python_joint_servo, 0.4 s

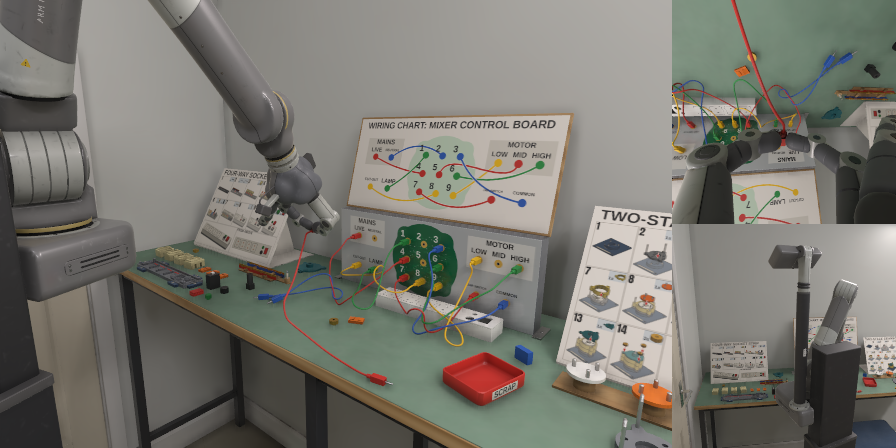R joints 113 18 62 136 33 17 -167, 417 -309 203, 56 -6 -83, 26 96 11, 4, tips 0 -16 159, 30 123 158, 0 12 160, -30 125 156. Torso joints 824. Base. Camera -404 -715 416, 90 39 -22, 39 -92 -1
arm.servo_j([1.964, 0.323, 1.079, 2.377, 0.578, 0.298, -2.916])
arm.gripper.move(0.004)
arm.move_thumb(0.000, -0.016, 0.159)
arm.move_index(0.030, 0.123, 0.158)
arm.move_middle(0.000, 0.012, 0.160)
arm.move_ring(-0.030, 0.125, 0.156)
torso.move(0.824)
base.move(0.000, 0.000, 0.000)

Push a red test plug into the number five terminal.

arm.servo_j([1.884, 0.331, 0.993, 2.334, 0.533, 0.289, -2.871])
arm.gripper.move(0.000)
arm.move_thumb(0.000, -0.001, 0.149)
arm.move_index(0.030, 0.126, 0.156)
arm.move_middle(0.000, -0.010, 0.146)
arm.move_ring(-0.030, 0.126, 0.156)
